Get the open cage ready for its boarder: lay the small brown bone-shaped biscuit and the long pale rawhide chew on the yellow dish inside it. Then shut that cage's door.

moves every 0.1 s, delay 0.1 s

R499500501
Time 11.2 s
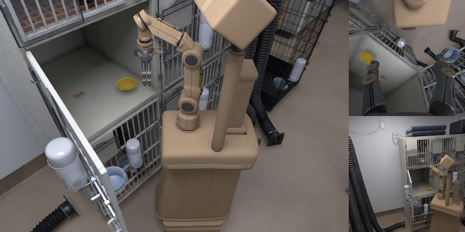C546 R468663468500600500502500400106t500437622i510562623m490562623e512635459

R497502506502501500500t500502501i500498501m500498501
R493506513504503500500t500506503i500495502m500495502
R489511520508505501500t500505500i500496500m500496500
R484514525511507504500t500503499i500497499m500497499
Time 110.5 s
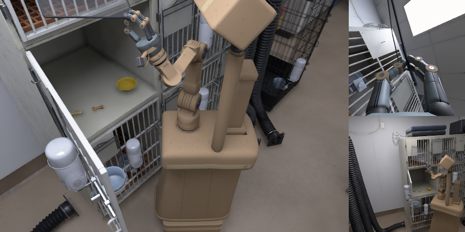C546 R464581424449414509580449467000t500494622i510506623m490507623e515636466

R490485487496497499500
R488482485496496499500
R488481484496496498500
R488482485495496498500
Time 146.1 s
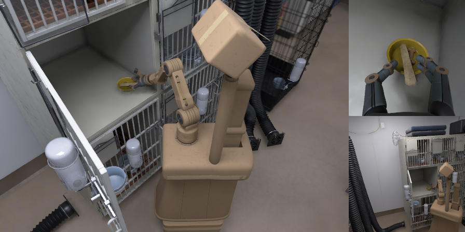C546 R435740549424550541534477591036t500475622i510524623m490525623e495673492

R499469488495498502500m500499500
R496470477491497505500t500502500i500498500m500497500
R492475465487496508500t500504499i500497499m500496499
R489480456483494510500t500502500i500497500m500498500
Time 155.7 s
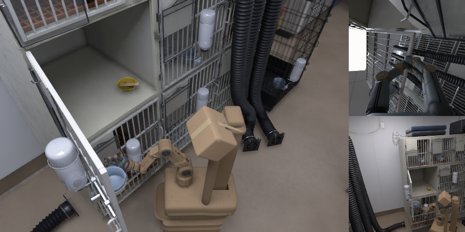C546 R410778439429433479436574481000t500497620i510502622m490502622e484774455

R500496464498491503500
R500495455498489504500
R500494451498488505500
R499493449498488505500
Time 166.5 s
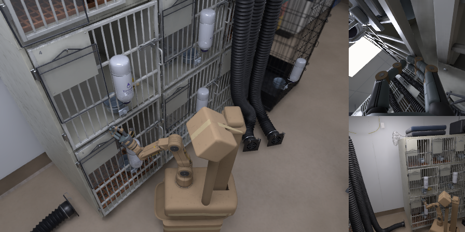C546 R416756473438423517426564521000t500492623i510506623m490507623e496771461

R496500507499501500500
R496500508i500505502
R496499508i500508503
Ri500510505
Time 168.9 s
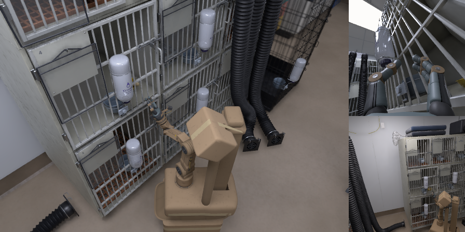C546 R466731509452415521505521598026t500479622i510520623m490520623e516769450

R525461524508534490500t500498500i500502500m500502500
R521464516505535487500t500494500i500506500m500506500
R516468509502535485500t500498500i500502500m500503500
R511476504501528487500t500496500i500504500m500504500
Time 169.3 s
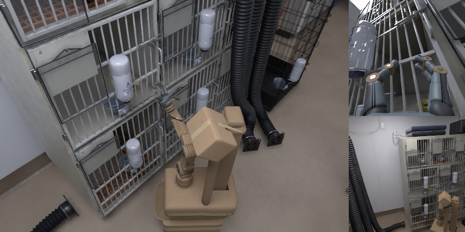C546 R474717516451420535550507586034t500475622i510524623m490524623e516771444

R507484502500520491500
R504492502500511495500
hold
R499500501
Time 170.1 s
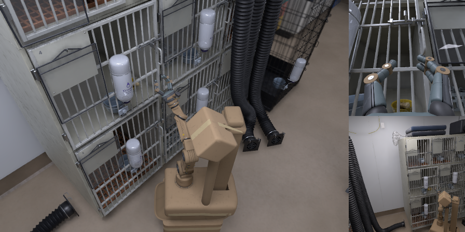C546 R477710517452426547570499571040t500472622i510527623m490526623e516771442

R499484501e500482499
R499479502e500478500
R499474502e500479502
R499476501e500480501
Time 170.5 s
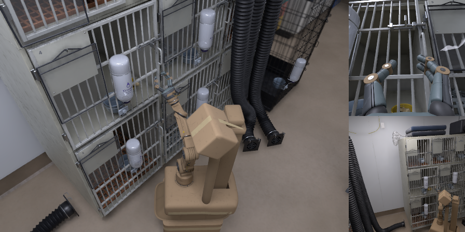C546 R477703517452426547570500571040t500472622i510527623m490526623e516763442

R499479501e501480500
R499480501e501480500
R498480501e501480500
R498481501e501480499
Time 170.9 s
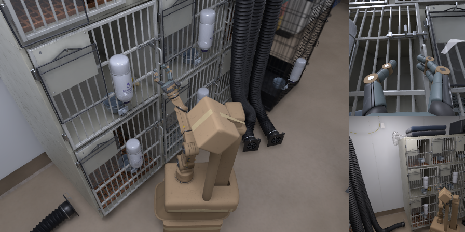C546 R477693517452426547570500571040t500472622i510527623m490526623e516754442

R499481501e501480499
R499480501e500480499
R499481501e500480499
R499481501e500480500
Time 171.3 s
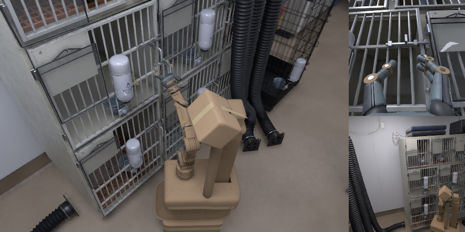C546 R477684517452426547570500571040t500472622i510527623m490526623e516745442

R498481501e501480500
R498484502e501480499
R499491502e501485498
R499497501
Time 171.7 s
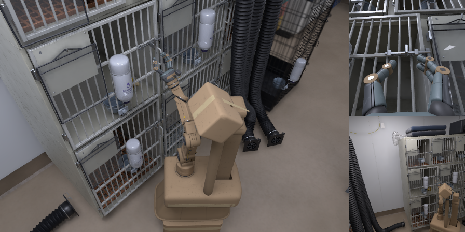C546 R477676517452426547570500571040t500472622i510527623m490526623e516737442

hold
hold
hold
R496497503499500500500t500501500i500499500m500499500
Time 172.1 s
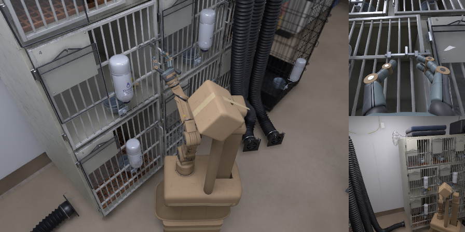C546 R477676517452426547570500571040t500472622i510527623m490526623e516737442

R493493505t500503500i500497500m500497500
R490488508i500497499
R488485511t500509498i500493498m500493498
R488485511t500504500i500495500m500496500
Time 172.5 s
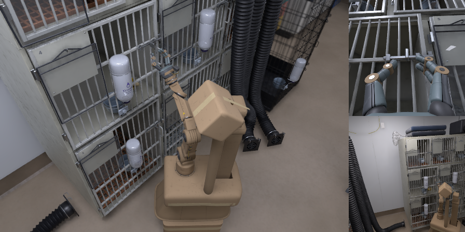C546 R474671520452426547570500571033t500476622i510523623m490523623e516735447

R489486510t500505499i500497500m500496500
R492490508t500511497i500492498m500491498
R494494506t500503500i500497500m500497500
Rt500502502i500497501m500497501
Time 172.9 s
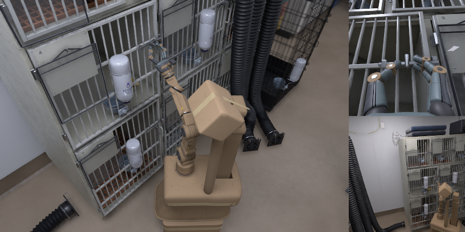C546 R471666523452426547570500571017t500485620i510516622m490516622e514734453

R498499501t500500502i500498501m500498501
Rt500503501i500497501m500496501
R499500501t500505500i500496500m500495500
Rt500505500i500496500m500495500
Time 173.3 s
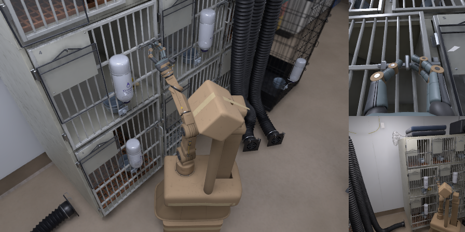C546 R470666523452426547570500571013t500486622i510514623m490513623e514734453

Rt500505500i500495500m500495500
Rt500505500i500495500m500495500
Rt500505500i500495500m500495500
Rt500500499i500495500m500500499
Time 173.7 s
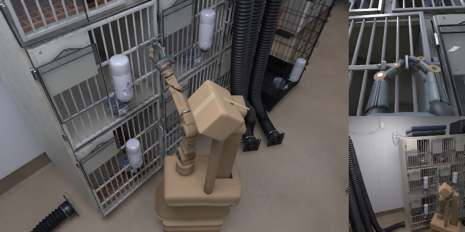C546 R471666523452426547570500571005t500490623i510509624m490510624e514734453

Rt500509495i500494497m500492496
Rt500518490i500487494m500485493
Rt500524485i500482490m500481490
R498500501t500523486
R498500502
Rt500522487m500482491
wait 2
R494501497
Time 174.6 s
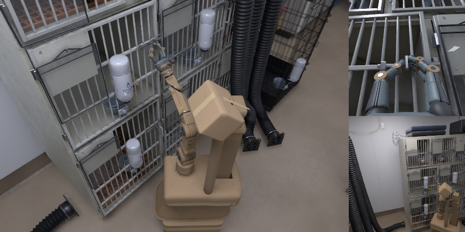C546 R470666523452426547570500571002t500492621i510508623m490508623e514734453

R489501492
R486500488500500500500
R484500486t500518489i500479489m500477489
R484500486
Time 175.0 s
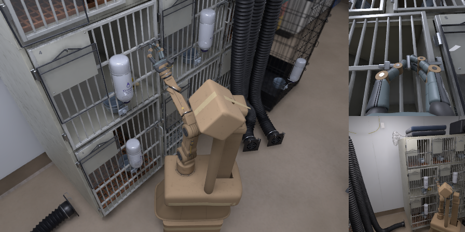C546 R467666520453426548571501571002t500495621i510511623m490511623e516734452

R485500487
R486500492
R487500499
R488500503
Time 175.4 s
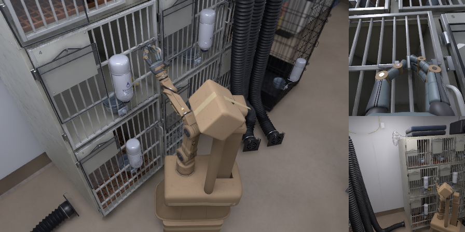C546 R463666519453426548571501571002t500495621i510511623m490511623e516734453

R490501505
R496501507
R501501510
R506501514
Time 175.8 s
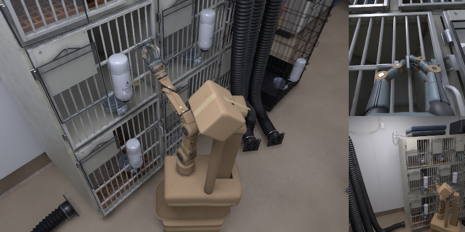C546 R463666520453426547570500571002t500492621i510509622m490508623e514734455

R510501517t500521488i500482491m500482491
R513501519t500524487i500486493m500486493
R514501519
R511501516
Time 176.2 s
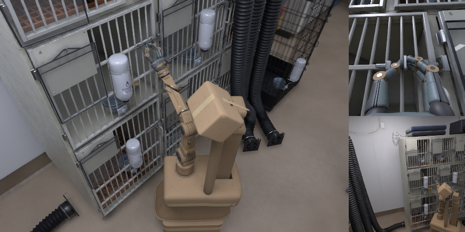C546 R467666525452426547570500571002t500489622i510506621m490506622e513734457

R507500512
hold
hold
R499501503
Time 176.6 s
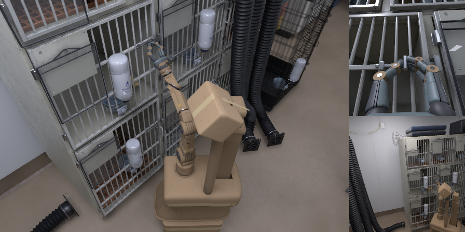C546 R468666526452426547570500571002t500489622i510506621m490506622e512734457

R497501501
R497500501
hold
hold
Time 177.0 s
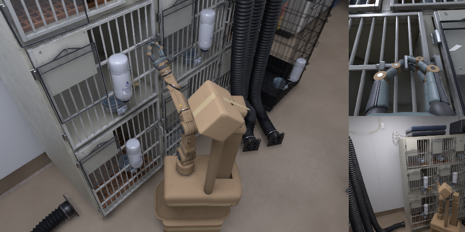C546 R468666526453426547570500571002t500491622i510507622m490507623e513734457

R497500501t500518490i500488494m500488494
R497500500t500506497i500496498m500496498
Rt500499500i500499500m500499500
Rt500498500i500501500m500501500
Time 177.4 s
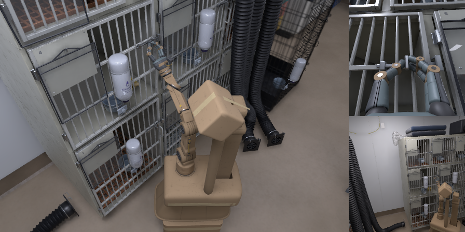C546 R468666526453426548570501571004t500491622i510509622m490509623e513734456

R499501501t500497500
R500502500t500499500i500499499m500499499
R501504499t500497500i500502499m500502499
R502506497m500503499
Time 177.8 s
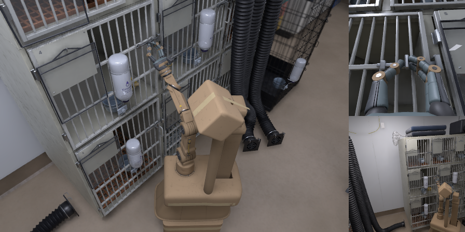C546 R468667525453426548570501571008t500488622i510510622m490510623e513734455

R503506496t500492500i500510500m500510500
R503505496t500497500i500505501m500504501
R502505497t500493500i500508501m500508501
R502505497t500497500i500504501m500503500
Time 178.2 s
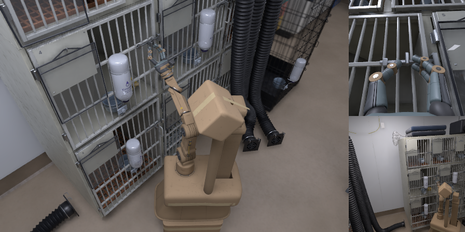C546 R470669523453426548570501571020t500482622i510517623m490517623e515734452

R503506497t500492500i500509500m500508500
R504507496t500497500i500503500m500503500
R508513491t500493500i500507500m500507500
R513519486t500497500i500503500m500503500
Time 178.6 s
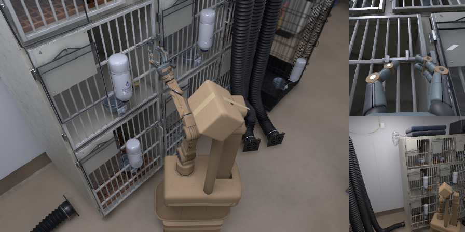C546 R473673520453426548570501571033t500476622i510523623m490523623e516735447

R514520485t500492500i500508500m500508500
R511516488t500489500i500512500m500512500
R505509495t500486500i500514500m500515500
R500503500m500511500
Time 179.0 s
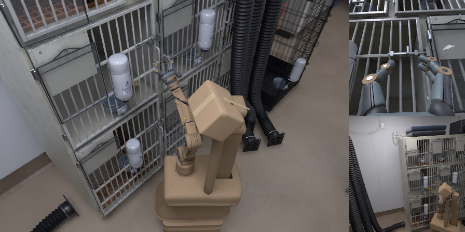C546 R478680515453426547570501571055t500465622i510535623m490534623e517738439

hold
hold
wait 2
R499501502
hold
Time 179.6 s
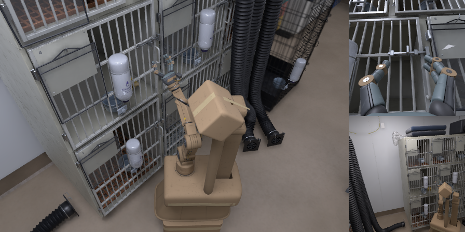C546 R478680515453426548570501571067t500459622i510540623m490540623e517738439

R499500502
hold
hold
hold
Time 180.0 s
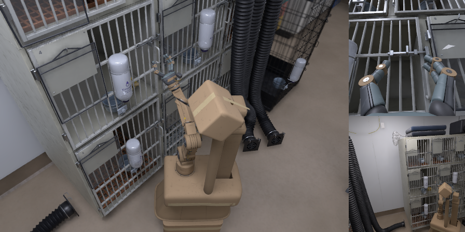C546 R478680515453426548570501571067t500459622i510540623m490540623e516738439

hold
hold
hold
hold
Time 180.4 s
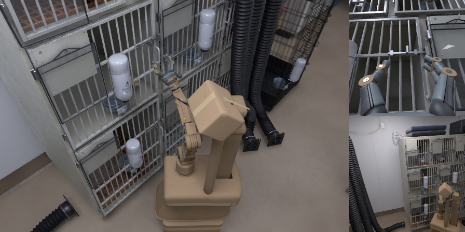C546 R478680515453426548570501571067t500459622i510540623m490540623e516738439

done
